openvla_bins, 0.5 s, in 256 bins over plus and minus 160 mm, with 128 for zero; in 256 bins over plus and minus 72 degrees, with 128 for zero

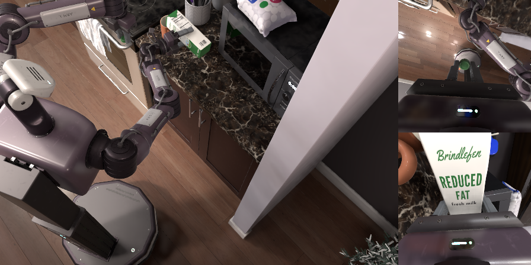R -43 -431 1562, 85 -44 28, 12 -35 -93, 67. L -275 -350 1292, -3 45 89, 82 52 -23, 26. Camera 2241, 3 -44 -90

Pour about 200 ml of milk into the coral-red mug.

128 127 127 127 129 127 151 128 128 128 128 128 128 48
